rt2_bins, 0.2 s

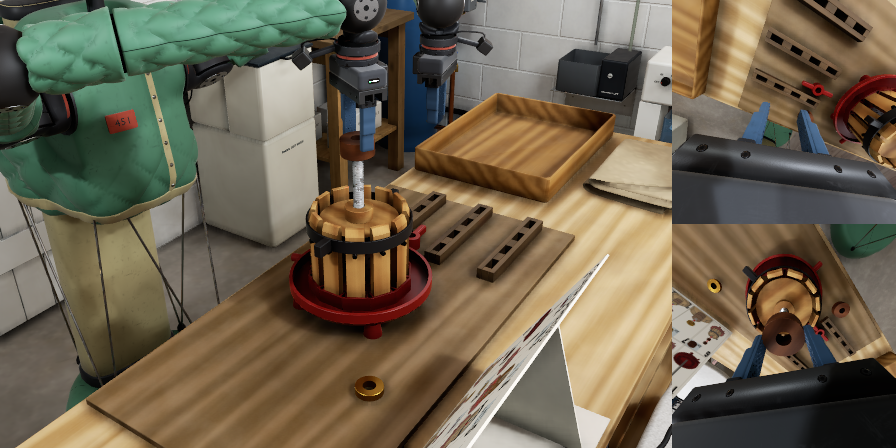R 812 -7 1181, -1 -1 -100, -92 40 0, 53. L 746 298 1114, 0 0 -100, 34 -94 0, 40. Camera 1528 -812 1629, -60 63 -49, 73 68 -3

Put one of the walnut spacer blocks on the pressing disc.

0 128 128 127 125 128 128 154 128 128 128 128 128 128 163
